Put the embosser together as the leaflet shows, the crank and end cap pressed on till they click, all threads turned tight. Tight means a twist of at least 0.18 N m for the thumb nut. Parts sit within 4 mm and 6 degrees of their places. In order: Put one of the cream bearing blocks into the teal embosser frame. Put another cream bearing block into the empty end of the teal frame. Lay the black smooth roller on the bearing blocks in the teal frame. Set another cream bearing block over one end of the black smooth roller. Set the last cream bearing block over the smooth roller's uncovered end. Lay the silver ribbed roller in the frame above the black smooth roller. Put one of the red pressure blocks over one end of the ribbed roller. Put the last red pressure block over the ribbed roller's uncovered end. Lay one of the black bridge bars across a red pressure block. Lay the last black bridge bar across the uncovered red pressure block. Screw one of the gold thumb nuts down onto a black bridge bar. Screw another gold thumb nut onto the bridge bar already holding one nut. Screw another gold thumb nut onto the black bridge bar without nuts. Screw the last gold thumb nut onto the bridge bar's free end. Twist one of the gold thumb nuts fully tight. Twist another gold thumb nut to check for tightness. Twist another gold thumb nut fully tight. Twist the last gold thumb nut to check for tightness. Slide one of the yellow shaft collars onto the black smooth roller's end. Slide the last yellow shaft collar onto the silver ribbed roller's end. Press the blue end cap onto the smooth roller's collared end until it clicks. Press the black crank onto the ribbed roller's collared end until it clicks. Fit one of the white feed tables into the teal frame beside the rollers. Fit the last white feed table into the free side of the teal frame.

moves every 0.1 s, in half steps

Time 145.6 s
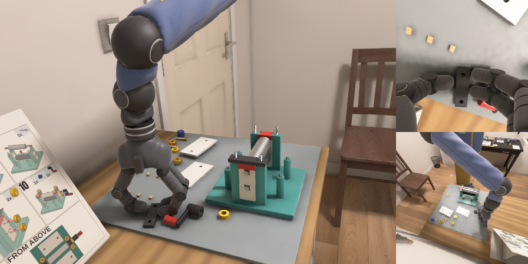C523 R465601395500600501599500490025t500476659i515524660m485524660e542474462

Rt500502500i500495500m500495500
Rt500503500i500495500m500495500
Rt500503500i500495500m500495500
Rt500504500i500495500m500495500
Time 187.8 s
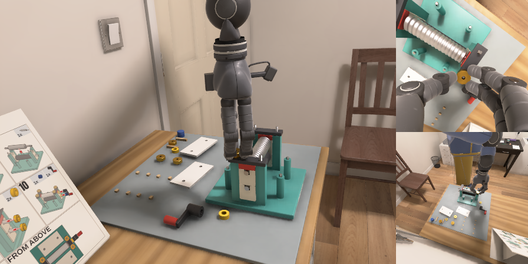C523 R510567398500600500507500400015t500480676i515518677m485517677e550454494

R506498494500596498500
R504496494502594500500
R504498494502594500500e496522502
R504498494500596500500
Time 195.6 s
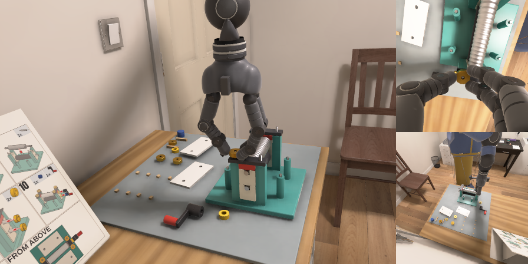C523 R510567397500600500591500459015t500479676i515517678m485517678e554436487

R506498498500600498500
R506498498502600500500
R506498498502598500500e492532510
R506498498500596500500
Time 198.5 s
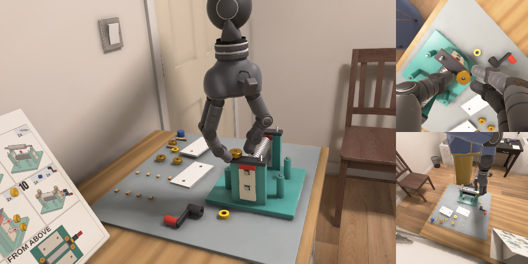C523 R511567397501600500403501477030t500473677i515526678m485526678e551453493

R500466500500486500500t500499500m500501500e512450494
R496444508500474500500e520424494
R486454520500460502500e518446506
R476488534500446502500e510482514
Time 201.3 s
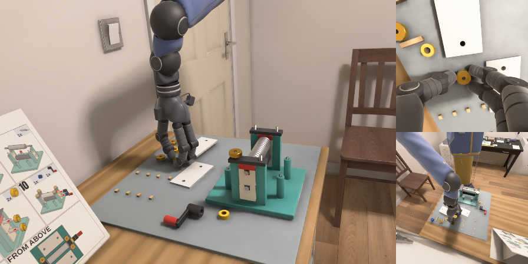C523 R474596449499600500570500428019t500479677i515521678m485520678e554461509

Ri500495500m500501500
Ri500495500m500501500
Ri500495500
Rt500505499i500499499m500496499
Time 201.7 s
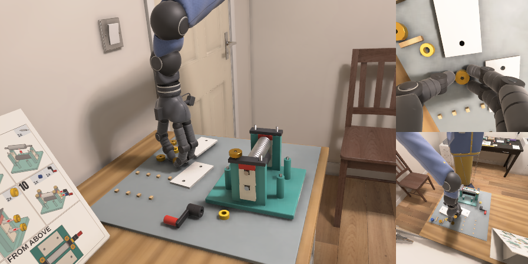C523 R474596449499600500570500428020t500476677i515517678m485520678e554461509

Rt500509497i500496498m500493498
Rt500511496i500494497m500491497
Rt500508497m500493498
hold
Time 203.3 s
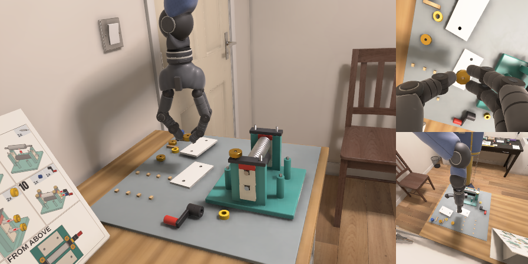C523 R485574436499600500600501492016t500479676i515517678m485517678e558442506

R558468432500432500500i500491497
R560470432500434500500
R558470430500432500500e502460460
R558470432500432500500e502458456
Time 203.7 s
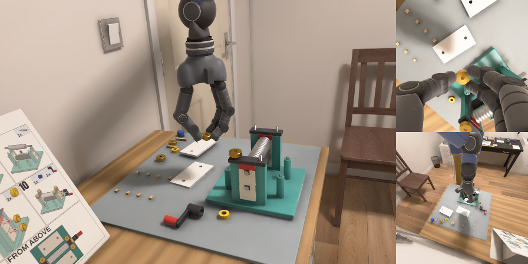C523 R497568422499600500591501542015t500479676i515517678m485517678e559433500

R558468430500432498500
R558470432500434498500
R558470432500434500500
R556470434500432500500
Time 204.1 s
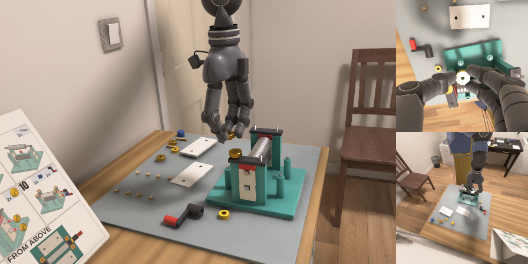C523 R508563409499600500563501577015t500479676i515517678m485517678e560424490

R554472434500432498500e508462452
R546480446500434498500e508466454
R536490456500436498500
R530514466498444500500
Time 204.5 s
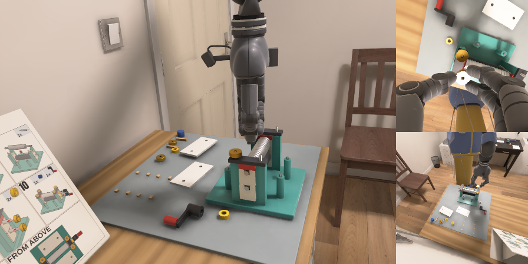C523 R519558395500600500512500599015t500479676i515517678m485517678e562416480

R526534470498456500500
R516526482500476500500
R506506492500492500500
Rt500509497i500493497m500493497
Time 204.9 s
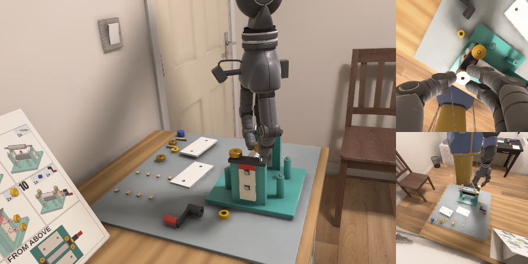C523 R522563391500600500490500600015t500479676i515517678m485517678e561417476

Rt500507498i500494498m500494498
R502498498
R502506498
R502514498
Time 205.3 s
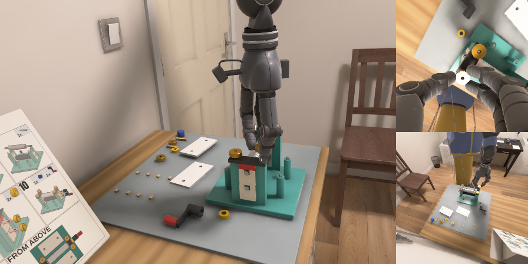C523 R522564391500600499490501600016t500478676i515517678m485517678e560417476

R502516498
R502512498
R502506498
hold
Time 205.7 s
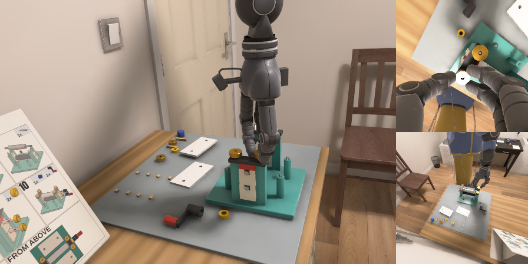C523 R522567391500600500490500600016t500479676i515517678m485517678e559420476

Rt500509497m500493498
Rt500507498m500494498
R504498498500506500500
R502498498500542500500e492516508
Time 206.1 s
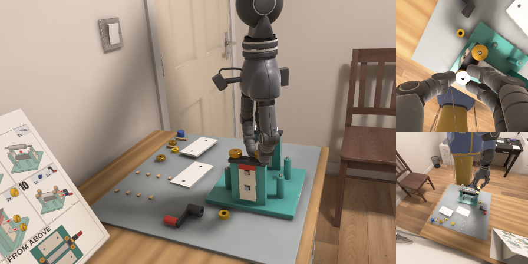C523 R522567391500600500496500600016t500479676i515517678m485517678e559420476

R502498498500582500500t500509497m500493498
R502498498500598500500t500510496i500492497
R502500498500598500500t500511496m500492497e486538520
R502498498500598500500
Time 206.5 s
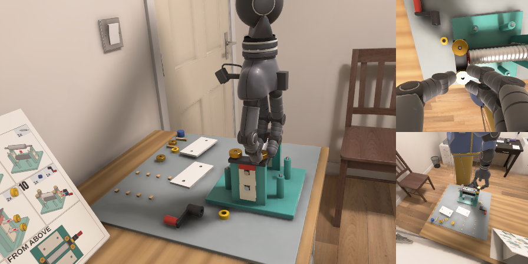C523 R522567391500600499563501578015t500479676i515517678m485517678e557426481

R502498498500598500500
R502498498500596498500i500492497e488536516
R502498498500596498500
R504498498500598500500
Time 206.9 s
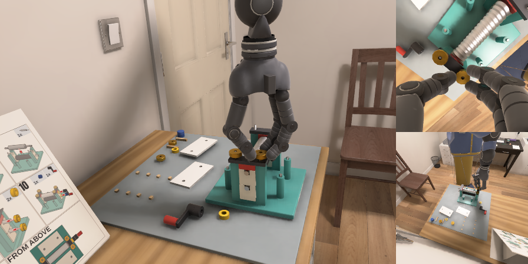C523 R522567391500600499599500516015t500479676i515517677m485516678e555433485

R504498498502596500500e490534512
R502498498502596500500
R504498496500596500500e490534508
R504498498500598500500
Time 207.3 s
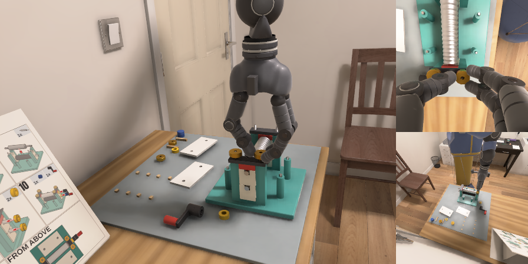C523 R522567392499600500589501454015t500479676i515517677m485516677e553440488

R504498498500598500500e492530510
R504498498500596498500
R504498496500598498500e492532508
R504498496500598500500
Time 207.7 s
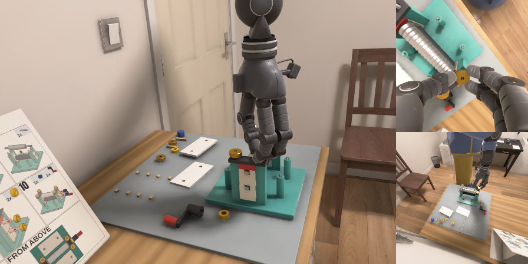C523 R522567392500600500526500403015t500479676i515516677m485516677e551446490

R504498496500596500500
R502498496500596500500e494530506
R502500496500598500500
R504498496500598500500e496526508
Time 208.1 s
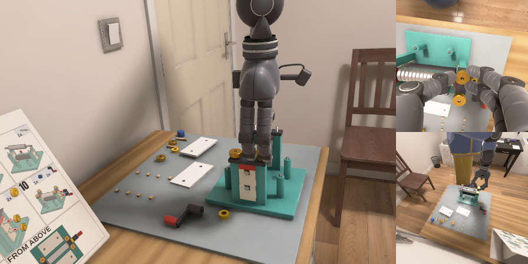C523 R522567392500600500455500411015t500479676i515516677m485516677e550452492

R504498496500596500500
R502500496500590500500
R502498496500558500500
hold
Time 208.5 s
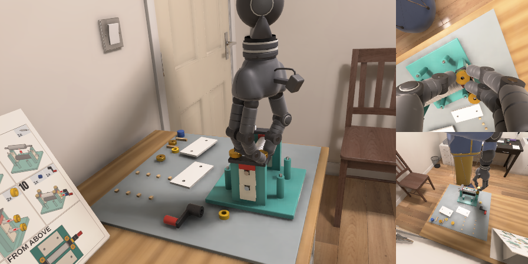C523 R522567392500600500416500445015t500479676i515516677m485516677e549457493

hold
hold
Rt500506498i500496499m500496499e502488498
Rt500500499i500499500m500499500e504476496
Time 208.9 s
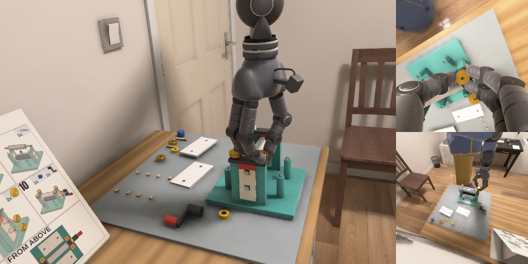C523 R522567392500600500416500445016t500478677i515517677m485516678e550456492

R502498496500498500500t500498500i500501500m500502500e504476496
R502500498500490500500t500498500i500503500m500503500e504480496
R502500498500458500500t500498500i500503500e504478496
R502498500500422500500m500502500
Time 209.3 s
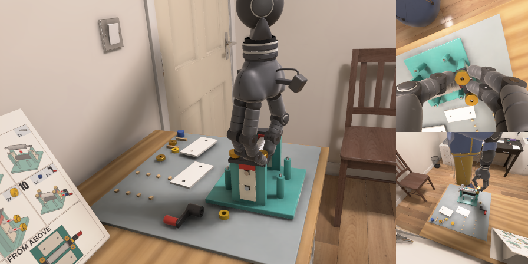C523 R522567391500600500430500429022t500475677i515519678m485519678e550450491

R502496498500404500500t500501500i500502500m500502500e506474496
R502498500500402500500t500501500
R500496498500404500500i500502500m500502500
R500496498500404500500i500502500e506472492
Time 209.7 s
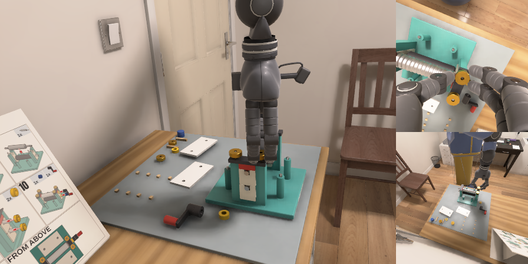C523 R522567392500600500487500401023t500476676i515521678m485521678e552444489

R500498498500402500500
R502496498500402502500m500501500
R502498498500406502500e502492496
R502496498500410500500
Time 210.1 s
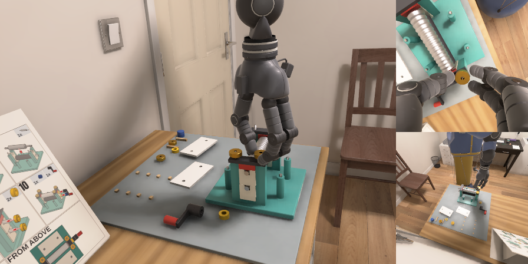C523 R522567392500600500563500422024t500476677i515522678m485522678e553439487

R502496498500412500500
R502498496500410500500
R502498496500404500500i500501500e506474484
R502496496500402502500
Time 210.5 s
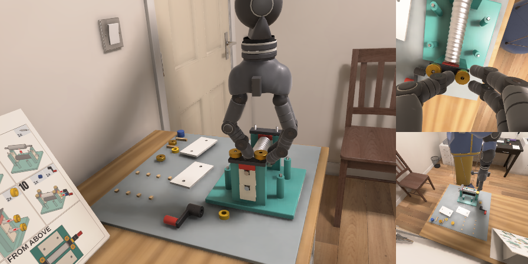C523 R522567391500600500598500481024t500476677i515523678m485522678e554434485

R502496498500402502500
R504498498500404500500e510472482
R502498498500404500500
R502498498500402500500
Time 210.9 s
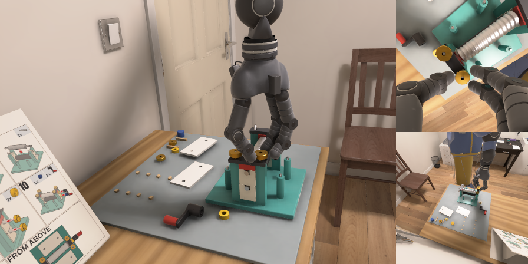C523 R522567391500600500586500552025t500476677i515523678m485522678e556427481

R502496498500402500500e510470480
R504498498500402500500
R504496498500402502500
R502498498498402502500e512472478
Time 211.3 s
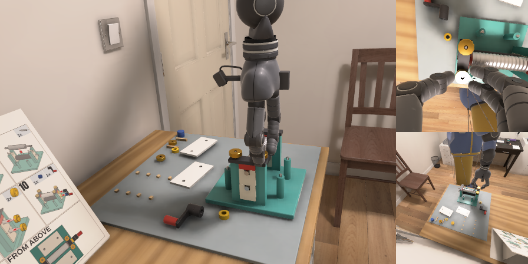C523 R522567391500600500528500596025t500476677i515523678m485522678e559420476

R502496498498402500500
R504496498500430500500
R502498498500470500500
hold
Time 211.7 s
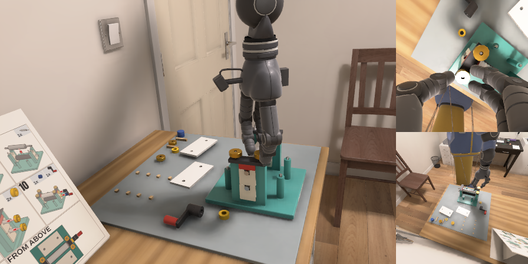C523 R522567391500600500488500599025t500476677i515523678m485522678e561415472

R502498498500500500500
Rt500502500i500499500m500499500
Rt500505500i500496500m500496500
Re492516510
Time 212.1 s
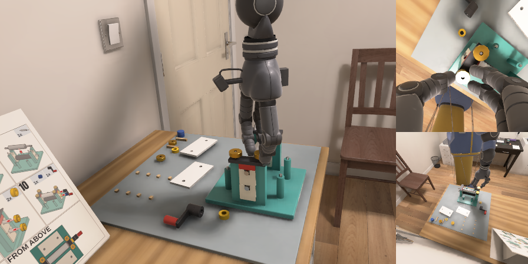C523 R522567391500600499487501599022t500477677i515522678m485521678e561415472

Rt500499500i500496500m500496500e488526516
R500498500500504500500t500499500i500501500m500495500e488526518
R500498498500532500500i500501500e486530518
R500498498502568500500t500505498i500498499m500499499
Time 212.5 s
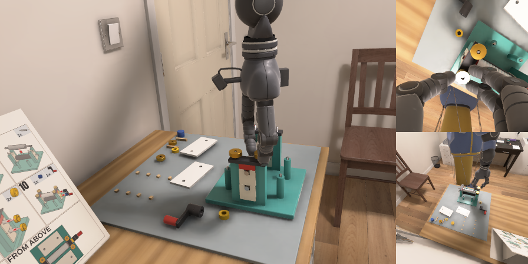C523 R522567391500600499504501600020t500477677i515521678m485517678e559420476

R500498498502590500500t500509497i500495498m500497498
R500498498500598500500t500512496i500492498m500495498
R502498498500598500500t500512496i500492498m500492497e488536522
R502498500500598500500
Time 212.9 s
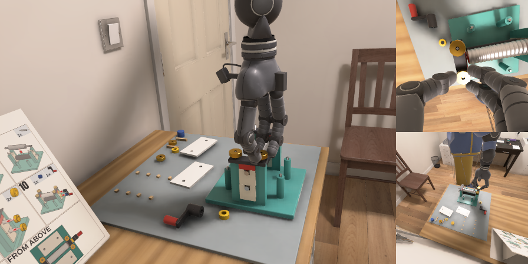C523 R522567391500600499570501572016t500480676i515518677m485518678e556427481

R502498500502598500500m500491497
R504498500502598500500e488534514
R504498498500596500500
R504498498500596500500e490532514
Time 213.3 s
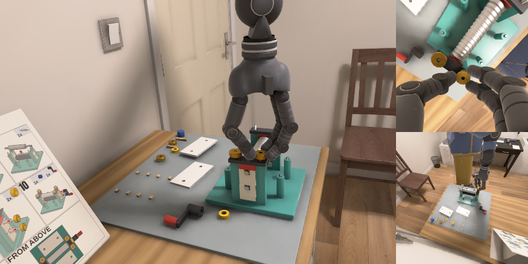C523 R522567391500600500600501507015t500479676i515517677m485517678e554434485

R504498500500596498500
R504498498500592498500
R504498498500588500500e496514502
R504498498502590500500
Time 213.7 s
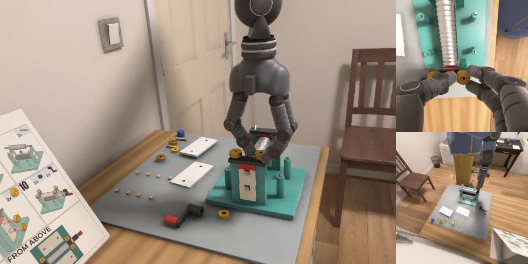C523 R522567392500600500586500449015t500480676i515517677m485517678e553439488

R504498496502594500500e494520504
R504498498500596500500
R504498498500598500500e492532512
R502498496500598500500
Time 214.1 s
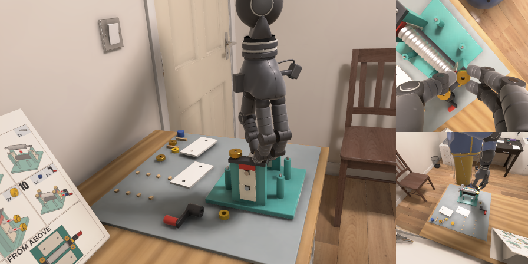C523 R522567392500600500521500402015t500479676i515517677m485517678e552444490

R502498496500598500500e494528510
R502498496500596500500
R502498496500598500500
R502498496500598500500e494532510
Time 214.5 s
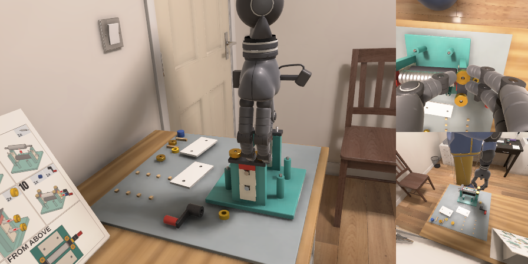C523 R522567392500600500450500413015t500479676i515517677m485517678e551451491

R502498496500596500500
R502498496500582500500e496522506
R502498496500546500500
hold
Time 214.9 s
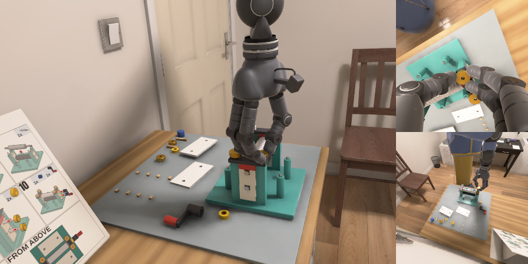C523 R522567392500600500416500445015t500479676i515517677m485517678e550454492

hold
Rt500510496i500495498m500494497e502492500
Rt500504499i500498499m500497499e504482498
R502496498500496500500t500499500i500501500m500501500e504478496
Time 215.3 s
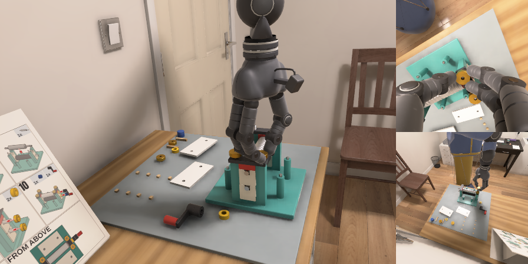C523 R522567392500600500416500445016t500479677i515517677m485518678e550452492

R502498498500490500500t500498500i500502500m500502500e504478496
R500498498500458500500t500497500i500503500m500503500e504478494
R500498498500422500500
R502498498500404500500e506474496
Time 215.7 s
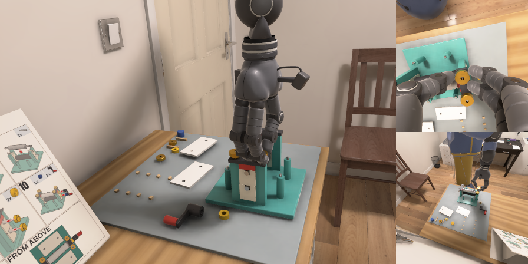C523 R522567392500600500444500417023t500475677i515521677m485520678e551447490

R502496498500402500500
R502496498500404500500t500501500i500501500m500502500
R500498500500404500500e506474492
R500498500500406502500
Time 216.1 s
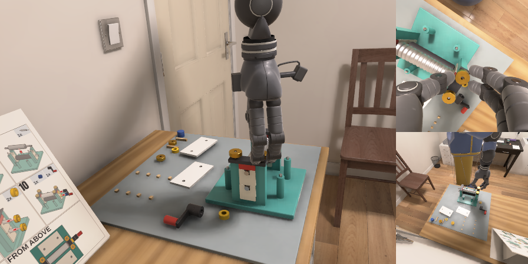C523 R522567392500600500505500400023t500476677i515521677m485522678e553441488

R502496498500410502500i500501500e502492498
R502496496500412500500t500499500
R502498498500408500500
R502498496500404500500e506474486
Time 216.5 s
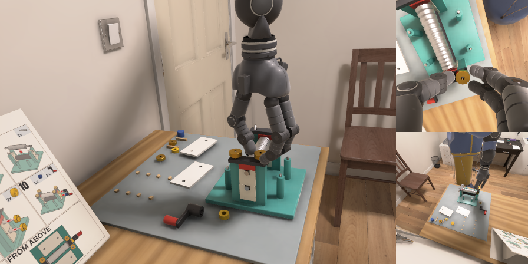C523 R522567392500600500574500432024t500475677i515522677m485523678e553437486

R502498496500404500500
R502496496500404500500i500501501e508470484
R502498498500402500500
R502498498500402502500e510472484
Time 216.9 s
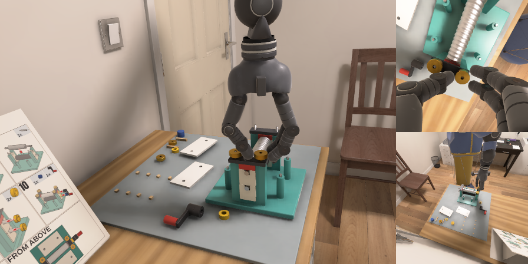C523 R522567391500600500600500499025t500475677i515523678m485523678e555430482

R502496498500402502500
R502496498500402500500e510470480
R502496498500404500500
R504498496498402500500e510472478
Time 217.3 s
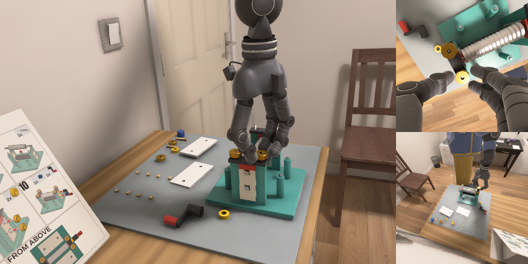C523 R522567391500600500575500566025t500475677i515523678m485523678e558423478

R504498496498400500500
R502498498500400500500
R502496498500398502500e512472472
R502498498500400502500
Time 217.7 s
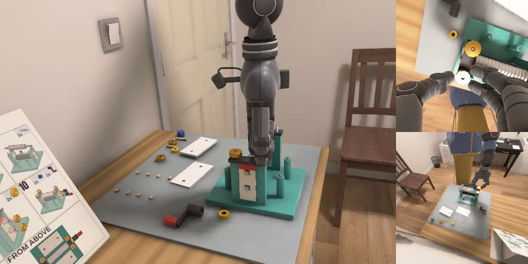C523 R522567391500600500508500600025t500475677i515523678m485523678e561416472

R502496500500432500500
hold
R502498498500496500500
hold
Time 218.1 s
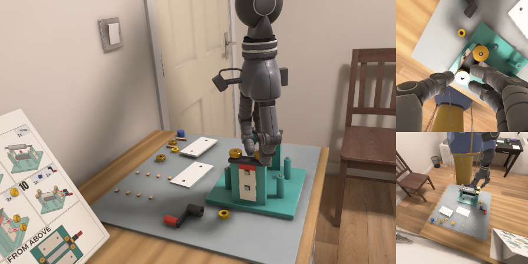C523 R522567391500600500487500599025t500475677i515523678m485523678e562413470

Rt500503500i500497500m500498500
Rt500505500i500494500m500496500
Rt500505500m500496500e492514512
R502498498500502500500t500500499i500494500m500496501e488524518
